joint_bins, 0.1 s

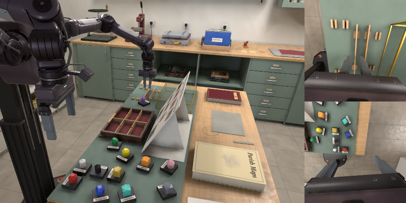R joints 0 134 -7 104 -71 41 109, 389 -475 344, 0 0 -100, 0 -100 0, 110. L joints 97 55 -122 72 -66 12 7, 526 433 77, 0 0 -100, 98 -19 0, 24. Torso joints 820. Base. Camera 668 -970 673, -7 89 -45, 100 9 2

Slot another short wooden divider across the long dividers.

128 128 128 128 128 128 128 255 127 128 129 127 128 128 128 56 128 128 128 128
